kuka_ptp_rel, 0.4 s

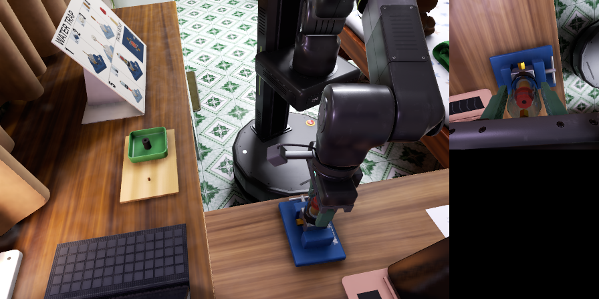R joints 33 51 57 0 72 -97, 553 -402 857, 0 0 -100, -90 44 0, 52. Torso joints 347. Camera 730 -655 1335, -61 26 -75, 45 89 -6

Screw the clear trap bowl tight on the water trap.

PTP_REL {A1 0.03, A2 0.14, A3 -0.35, A4 0.03, A5 0.45, A6 -0.17}
GRIP(30.1)
